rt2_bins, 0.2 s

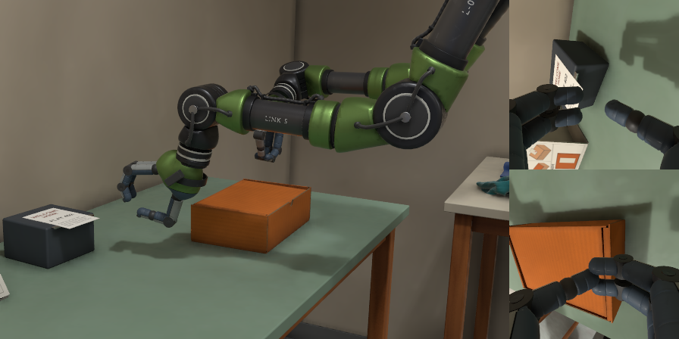R 631 -94 123, 5 47 -88, 6 -88 -47, 0, tips 0 -4 129, 12 4 130, -12 4 130. L 702 292 98, 79 16 -60, -58 -15 -80, 20, tips 0 19 130, 12 -18 130, -12 -18 130. Base. Camera -36 1316 455, 42 -88 -22, -90 -44 3

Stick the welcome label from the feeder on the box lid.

0 128 128 128 128 128 128 255 128 128 128 128 128 128 128 128 128 138 154 121 133 104 100 215 128 128 128 128 128 128 128 128 128 128 128 128
